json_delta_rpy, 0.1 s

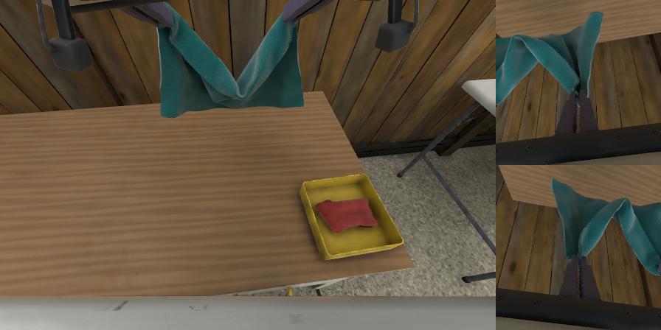R 578 -78 1202, 76 31 -58, -29 95 12, 5. L 552 145 1204, 81 -10 -57, 3 99 -12, 6. Base. Head 0 55. Camera 143 0 1351, 58 0 -81, 0 -100 0

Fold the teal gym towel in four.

{"right": {"grip": 0.03}, "left": {"grip": 0.03}}
